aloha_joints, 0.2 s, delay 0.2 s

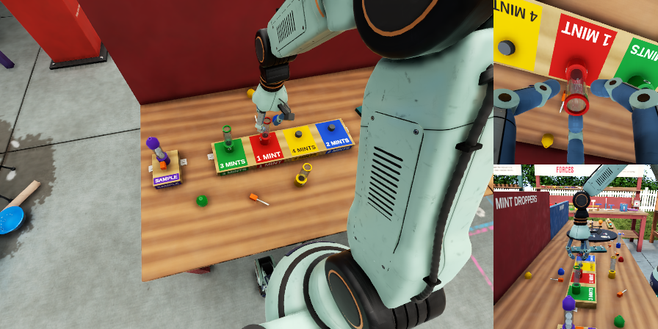R joints -4 20 110 -1 43 -71, 445 26 142, 0 -1 -100, 25 97 0, 40, tips 0 -28 147, 24 13 146, -24 14 147. Torso joints 292. Base. Head -14 62. Camera 34 194 685, 45 -11 -88, -24 -97 0
[-0.062, 0.343, 1.924, -0.019, 0.753, -1.243, 0.28, 0.000, -0.028, 0.147, 0.024, 0.013, 0.146, -0.024, 0.014, 0.147, 0.292, 0.000, 0.000, 0.000, -0.245, 1.083]

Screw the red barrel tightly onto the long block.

[-0.061, 0.346, 1.919, -0.017, 0.761, -2.193, 0.28, 0.000, -0.028, 0.147, 0.024, 0.014, 0.147, -0.024, 0.014, 0.147, 0.292, 0.000, 0.000, 0.000, -0.242, 1.083]
